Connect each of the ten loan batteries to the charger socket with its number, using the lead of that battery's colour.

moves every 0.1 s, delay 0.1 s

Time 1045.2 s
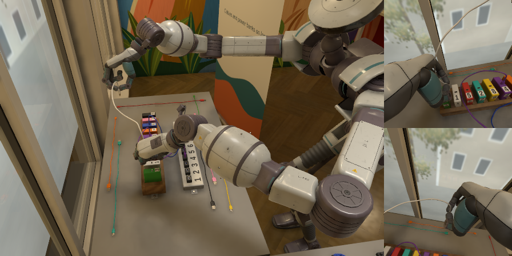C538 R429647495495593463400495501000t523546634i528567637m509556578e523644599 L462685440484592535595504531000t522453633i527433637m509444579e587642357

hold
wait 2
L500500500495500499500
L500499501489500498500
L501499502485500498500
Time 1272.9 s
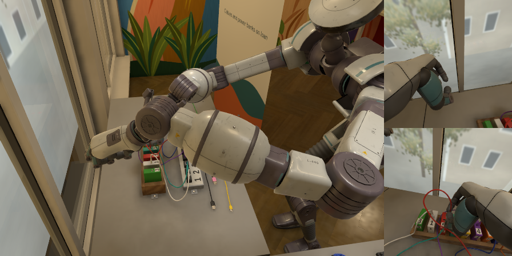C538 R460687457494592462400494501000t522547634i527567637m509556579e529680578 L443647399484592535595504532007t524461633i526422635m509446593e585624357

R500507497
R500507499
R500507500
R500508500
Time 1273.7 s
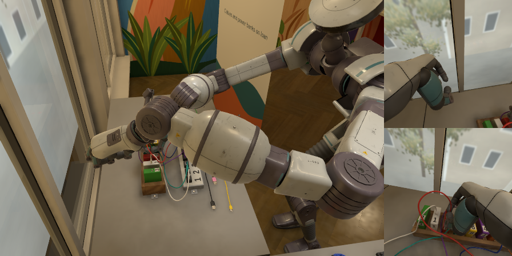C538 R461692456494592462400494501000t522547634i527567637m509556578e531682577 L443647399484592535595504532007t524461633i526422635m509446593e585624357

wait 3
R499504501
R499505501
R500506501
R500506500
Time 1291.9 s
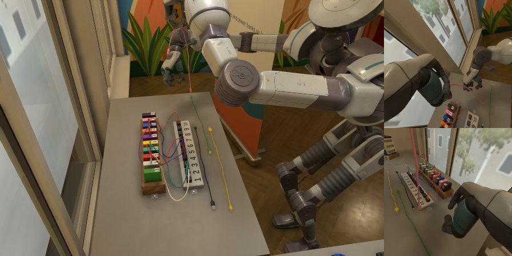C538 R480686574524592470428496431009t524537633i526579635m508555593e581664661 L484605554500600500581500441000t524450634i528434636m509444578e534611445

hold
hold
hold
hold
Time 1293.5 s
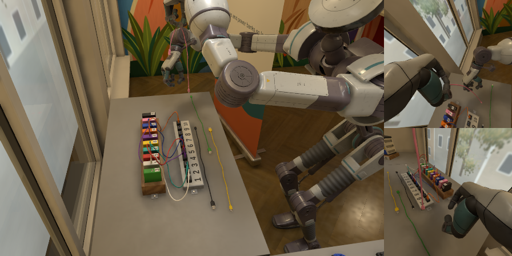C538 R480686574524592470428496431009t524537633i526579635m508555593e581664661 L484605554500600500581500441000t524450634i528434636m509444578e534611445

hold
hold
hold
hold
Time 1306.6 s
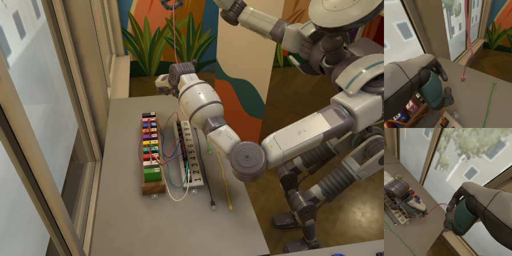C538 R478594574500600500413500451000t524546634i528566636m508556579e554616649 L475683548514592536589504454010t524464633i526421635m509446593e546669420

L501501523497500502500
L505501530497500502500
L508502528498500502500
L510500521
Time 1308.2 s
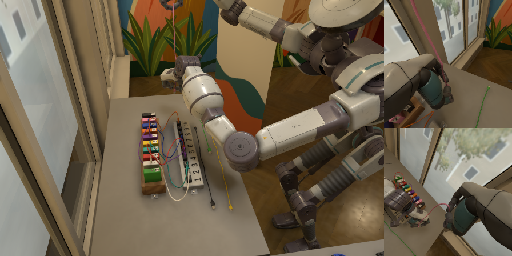C538 R478594574500600500413500451000t524546634i528566636m508556579e554616649 L479684562512594532589505454002t524459633i527427635m509446593e543669432

Lt500497500i500505500
Lt500497500
Lt500496500i500505500
Lt500500499i500501500
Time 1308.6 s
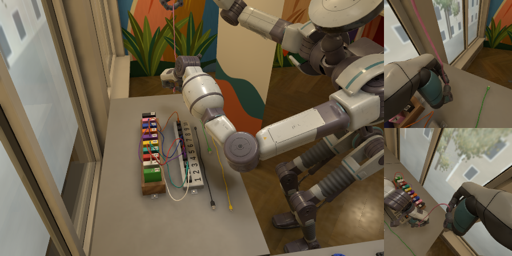C538 R478594574500600500413500451000t524546634i528566636m508556579e554616649 L479684562512594532589505454000t524456634i527432636m509446593e543669432

Lt502492496i502508495m500500498
Lt503483490i504516489m500501496
Lt504477487i505521485
Lm500500496
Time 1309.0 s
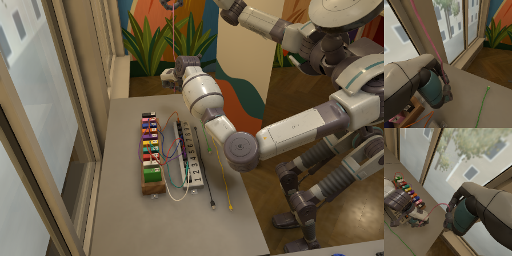C538 R478594574500600500413500451000t524546634i528566636m508556579e554616649 L479684562512594532589505454000t524455632i527433635m509447590e543669432

Lt503477487i505522485m500500496
Lm500500496
Lt504477487m500500496
R500501500 L500499500500499500500t504476486i505523484m500500496
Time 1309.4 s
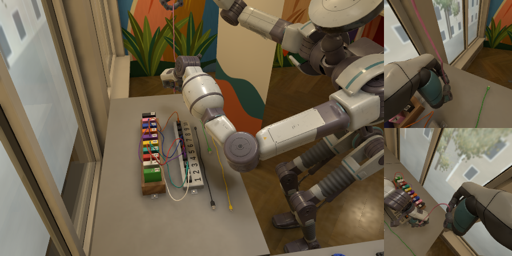C538 R478594574500600500413500451000t524546634i528566636m508556579e554616649 L479684562512594532589505454000t524455633i527432636m509446585e543669432

R495507496498503500500 L501489493500496500500e499493492
R490516490495507500500 L503476484500493500500m500500496
R485525485493509499500 L504467472500490500500
R482531483492510499500 L506466463500487500500
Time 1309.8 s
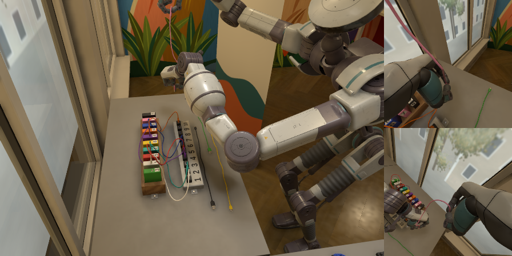C538 R474600570501600494409498459000t524546634i528566636m508556579e554620649 L480676556508594533593505463000t524454633i528432636m509446580e542665427

R482536482492511499500 L507472456501485500500i505524483m500498498
R483538484492511500500 L508480451501484500500e510493464
R484539485492510500500 L509488448500484500500e513496461
R485539486492509500500 L509494446500484500500e516499461
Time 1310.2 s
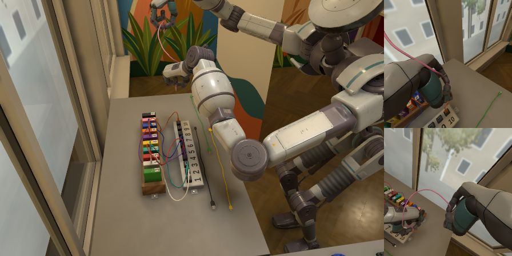C538 R467615562500598482404495474000t524546634i528566636m508556579e555628649 L483666536500593536599506485000t524454633i528433636m509444578e547663412

R486541486493509500500 L509501446500485499500e519503462
R487542487494508500500 L508504446500485499500e521505463
R488543488494508500500 L508513448500485500500e523509466
R488542490494507500500e506516503 L508522451500485500500e526513466
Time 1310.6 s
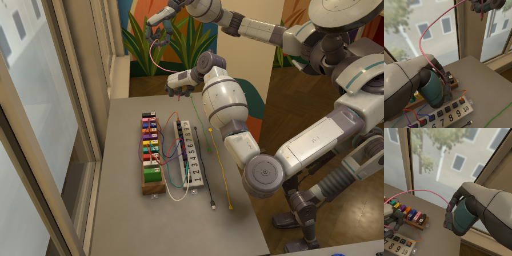C538 R461633556498596473401494487000t524546634i528566636m508556579e556636651 L486668514491593536600506507000t524454633i528433636m509444578e556666396

R489542491494507500500e505515502 L508533458500486499500e526517472
R490542490495507500500e504516501 L506540466500488499500e526521478
R491541491496506500500e503517500 L504546475499490499500e524524484
R491536492496505500500e502515499 L503546481499492500500e521522489
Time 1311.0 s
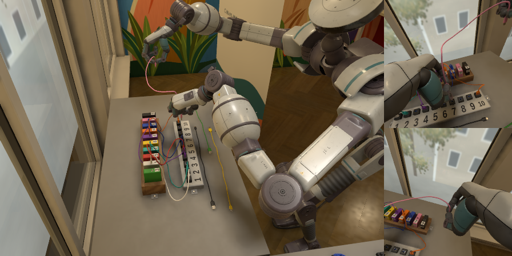C538 R457650552495594467400494497000t524546634i528566636m508556579e558643651 L489684498486593535597506525000t524454633i528433636m509444578e567674386

R493530494497504500500e502512499 L503539487499494500500e517518492
R495522496498503500500 L502530491500496500500e513514495
R498512498 L501517495e507507498
R500505499499501500500 L500507498500499500500
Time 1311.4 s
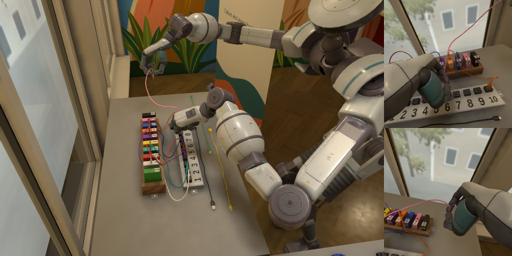C538 R455660550494593464400495501000t524546634i528566636m508556579e558647651 L489697494484593533595506531000t524454633i528433636m509444578e573680384

R500500500 L500500500
hold
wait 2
L500500501
L499502506
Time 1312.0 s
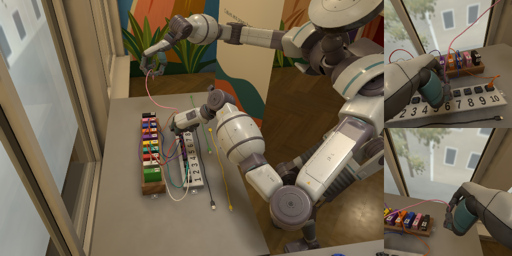C538 R455660550494593463400494502000t524546634i528566636m508556579e559647651 L489697494483593533595506532000t524454633i528433636m509444578e573680384

L497505511
L497506514
L498506513
L498507508499500500500
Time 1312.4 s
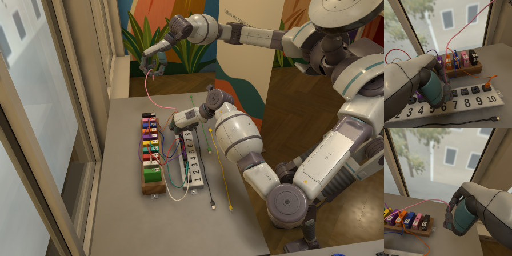C538 R455660550494593463400494502000t524546634i528566636m508556579e559647651 L488699499483593533595506532000t524454633i528433636m509444578e571682388

L499507504
L500506503
L500506502
L500507500
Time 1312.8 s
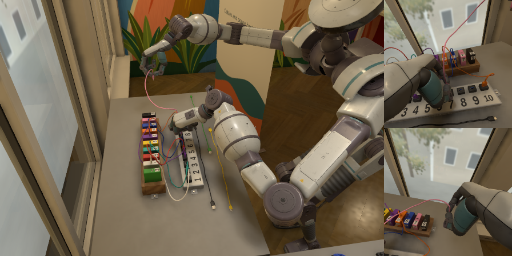C538 R455660550494593463400494502000t524546634i528566636m508556579e559647651 L488702501483593533595506531000t524454633i528433636m509444578e570684390

L500507499
L500507499
L500506500
L500505501
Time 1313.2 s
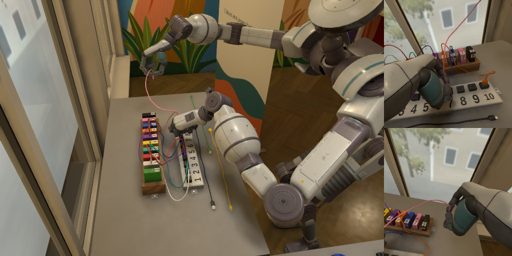C538 R455660550494593463400494502000t524546634i528566636m508556579e559647651 L488705500483593533595506532000t524454633i528433636m509444578e571685390

hold
L500504500
hold
hold
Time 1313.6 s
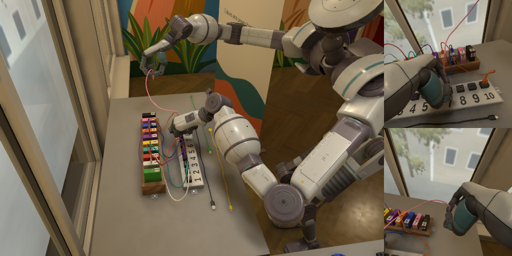C538 R455660550494593463400494502000t524546634i528566636m508556579e559647651 L488705501483593533595506531000t524454633i528433636m509444578e572686390

L500504500
L500506500t504474484i505525482
L500508500
L499509500
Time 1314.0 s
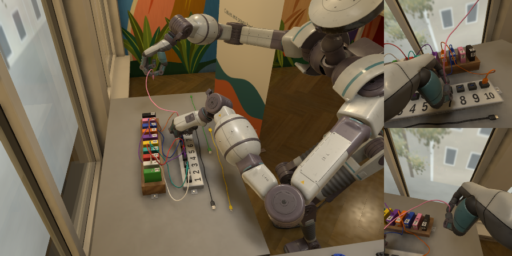C538 R455660550494593463400494502000t524546634i528566636m508556579e559647651 L488706501483593533595506531000t524454633i528433636m509444578e572686390

L499510500
L500510500
hold
L499509500
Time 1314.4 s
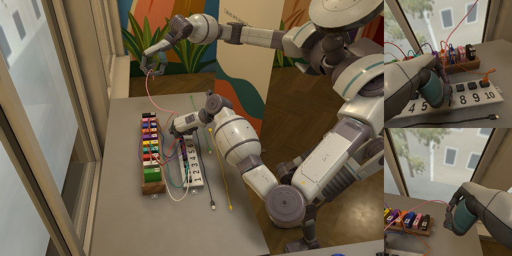C538 R455660550494593463400494502000t524546634i528566636m508556579e559647651 L488707501483593533595506531000t524454633i528432636m509444578e572687390

hold
hold
hold
hold
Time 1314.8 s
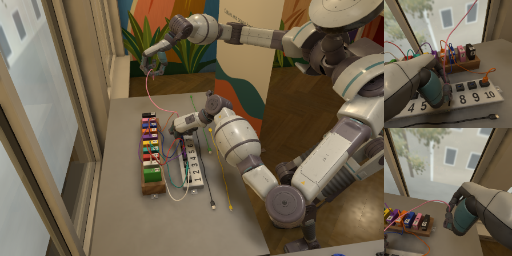C538 R455660550494593463400494502000t524546634i528566636m508556579e559647651 L488707501483593533595506531000t523454633i528432636m509444578e572687390

hold
L499503500t505475485i505525482
L499500500t503484491i503515489m500501504
Lt501498497i500500496m500500507
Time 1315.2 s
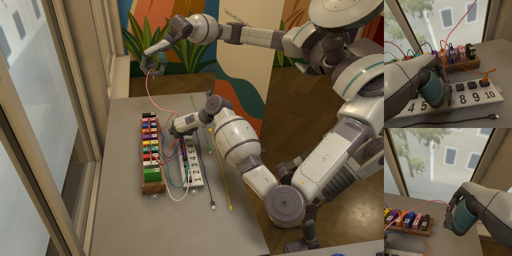C538 R455660550494593463400494502000t524546634i528566636m508556579e559647651 L488707501483593533595506531000t523454633i528432636m509445579e572687390

L500499500t501506500i499491499m500502511
L499496499501500500500t501507501i499490500m500501511
L499492499501500499500t501508502i499490501
L499491499501500499500t500503501i499496500
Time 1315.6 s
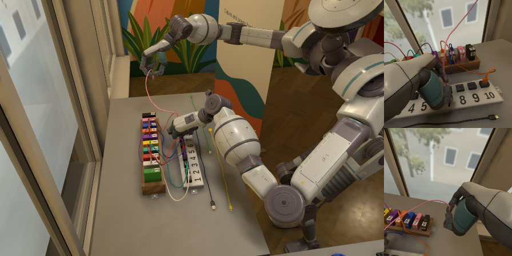C538 R455660550494593463400494502000t524546634i528566636m508556579e559647651 L488706500484593533595505532006t524461633i526423635m509446592e572686390

L499491500501500499500i499500500e497494499
L499495500i500502500e498495498
Li500501500
hold
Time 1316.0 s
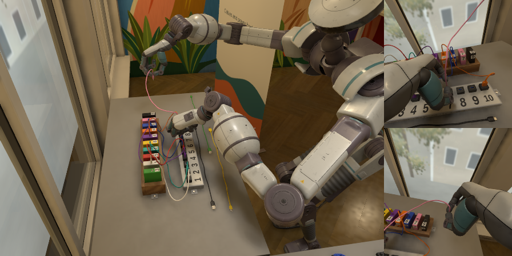C538 R455660550494593463400494502000t524546634i528566636m508556579e559647651 L488703501485593534595504532007t524461633i526423635m509446593e571685390

hold
Lt500499500i500502500
Lt500495500i501505500
hold
Li501505500
Lt500497500i500505500
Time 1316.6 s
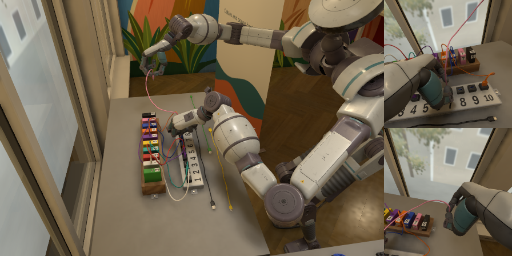C538 R455660550494593463400494502000t524546634i528566636m508556579e559647651 L487703501485593534595504532000t524457633i527427635m509446593e571685390

Lt500497500i500505500
Lt500497500i500505500
Lt500496500i501505500
Lt500496500i501505500
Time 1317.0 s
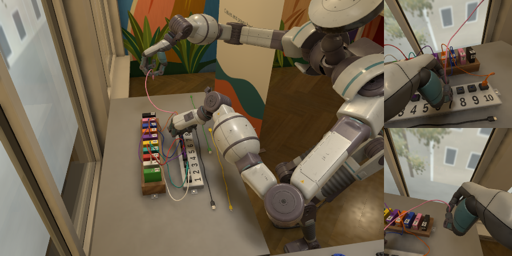C538 R455660550494593463400494502000t524546634i528566636m508556579e559647651 L488703501485593534595504532000t524454634i527432636m509446593e571685390

Lt500495499i501505499
Lt500495497i501505497
Lt502484491i503515491m500500497
Lt503476485i505522484m500501496
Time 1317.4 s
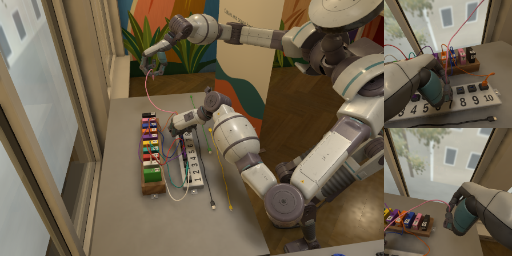C538 R455660550494593463400494502000t524546634i528566636m508556579e559647651 L488703501485593534595504532000t525454634i528434636m509446593e571685390

Lt504473483i506525482
L500502500m500500496
L500505500501500500500m500500496
L500508500m500500496
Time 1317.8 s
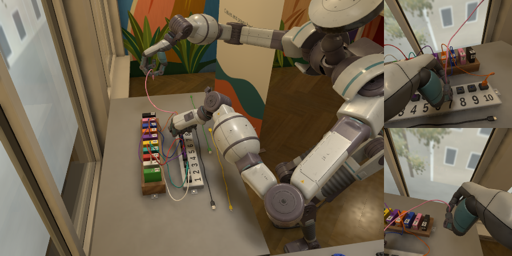C538 R455660550494593463400494502000t524546634i528566636m508556579e559647651 L488703501485593534595504532000t525453634i528434636m509447588e571685389

L500511499m500500496
L499513500m500500496
L499512500
L499513500m500500497
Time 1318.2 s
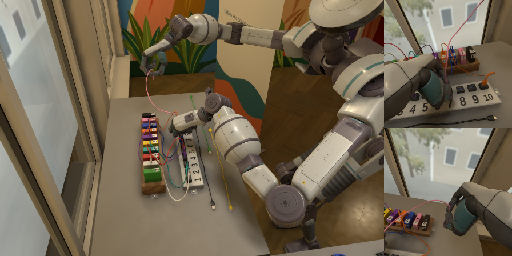C538 R455660550494593463400494502000t524546634i528566636m508556579e559647651 L488704501484592535595504531000t525453634i528434636m509446583e572686389

L499514500
L499515500m500499498
hold
hold
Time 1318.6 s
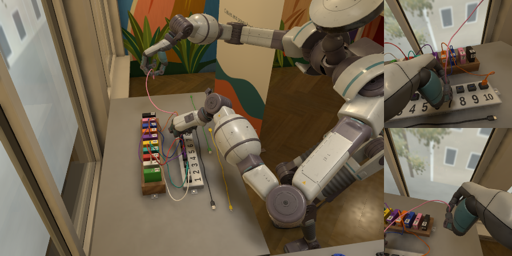C538 R455660550494593463400494502000t524546634i528566636m508556579e559647651 L488706501484592535595504532000t525453633i528434636m509446580e573686389

L498511500m500498499
hold
hold
L498505500
L498501500t503478487i505520486m500501502
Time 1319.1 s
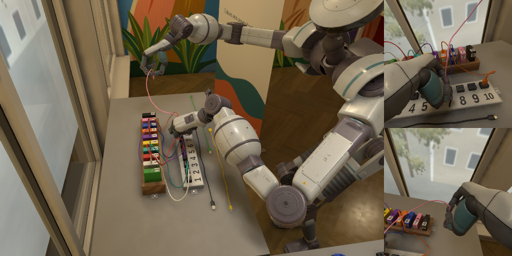C538 R455660550494593463400494502000t524546634i528566636m508556579e559647651 L488705500485592535595504531000t525453634i528434636m509444579e573686389

L498500500t501491494i502506494m500501506
Lt499504499i499492499m500503510
Lt499508500i498488500m500501510
L499499499t499509501i498487501m499499508
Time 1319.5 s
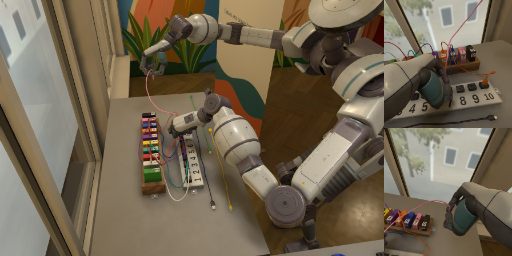C538 R455660550494593463400494502000t524546634i528566636m508556579e559647651 L488705500485592535595504532000t524456632i527428634m509447588e572686389

L500488496t500507501i499493501m499499505
L501475492t500502500i500499500e496487493
L500463488e494480491
R500500498 L497456486t500499500e492477491
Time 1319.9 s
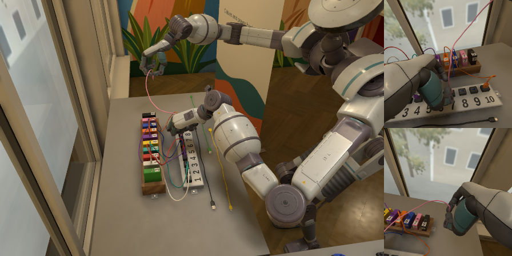C538 R455660550494593463400494502000t524546634i528566636m508556579e559647651 L488696497485592535595504532008t524462633i526422635m508446593e571682387

R497503487 L493451486e490475493
R494508475 L488452487e488474496
R491513465 L482454486e487473498
R491518461 L478457484e488475499
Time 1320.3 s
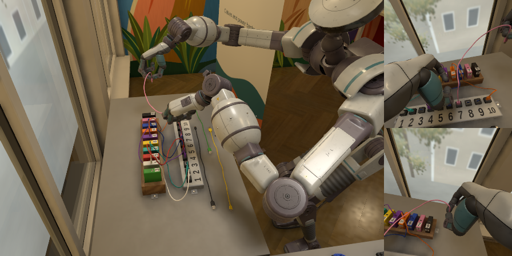C538 R453663541494593463400495502000t524546634i528566636m508556579e553649645 L483676492485592535595504532007t524461633i526422635m508446593e566671385

R492525461 L473462481e490477499
R494529466 L468467479e492479498
R497533473 L463473476e494481498
R499533480 L461478475e495484499
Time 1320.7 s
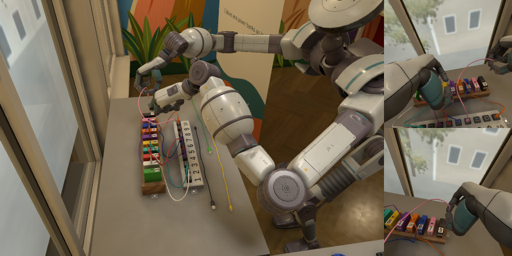C538 R450675526495593463400495502000t524546634i528566636m508556579e546656636 L470661483485593535595503531007t524461633i526422635m508446593e562661385

R500528488 L460481473e495486500
R501522493 L459483473e494487502
R500511497 L459484473e493487504
L459484473e492486505
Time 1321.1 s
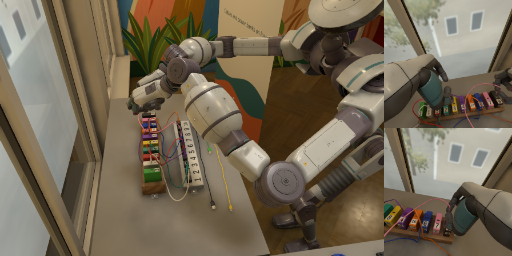C538 R450684523494593463400494502000t524546634i528566636m508556579e546660634 L452654471486593535595503531007t524461633i526422635m508446593e559655386

L461485474e492486506
R500500500500499500500 L463485476e491485507
L469488480
R500500501 L477492485
